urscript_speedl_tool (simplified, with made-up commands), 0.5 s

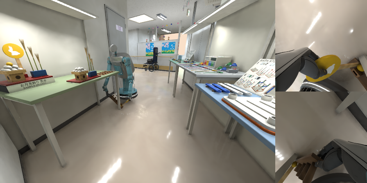R -550 817 1818, 83 48 -27, -43 87 23, 6, tips 14 33 124, 23 53 126, 4 55 126. L -176 813 1655, -53 51 68, -69 -72 -1, 4, tips 14 -34 125, 21 -53 126, 4 -54 125. Base. Camera 1036, -1 37 93, 100 1 0

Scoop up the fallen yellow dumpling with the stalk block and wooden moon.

right: speedl(in_tool([0.000, -0.004, 0.005, 0.00, -0.02, 0.00]), a=5)
right: rq_move(255)
right: set_thumb([0.000, 0.000, 0.000])
right: set_index([0.000, 0.000, 0.000])
right: set_middle([0.000, 0.000, 0.000])
left: speedl(in_tool([-0.002, 0.003, -0.002, -0.01, 0.00, 0.01]), a=5)
left: rq_move(255)
left: set_thumb([0.002, 0.000, -0.002])
left: set_index([0.000, 0.000, 0.000])
left: set_middle([0.000, 0.000, 0.000])
set_base([0.000, 0.000, 0.000])
